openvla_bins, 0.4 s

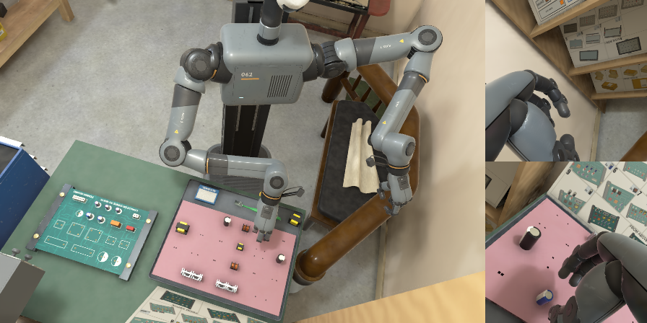R 78 237 1133, -8 49 87, -28 82 -49, 36, tips 17 20 124, 26 73 125, 6 73 124, -13 40 67. L 478 141 1096, -8 50 86, -36 -82 44, 11, tips 17 -28 107, 26 -65 109, 6 -44 75, -13 -40 66. Base. Camera 1164, 8 -49 -87

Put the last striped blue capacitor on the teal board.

131 142 149 128 128 129 52 128 132 128 128 123 128 128 122 128 128 128 128 128 128 128 128 128 128 29 128 128 128 128 128 128 128 128 128 128 128 128 128 128 128
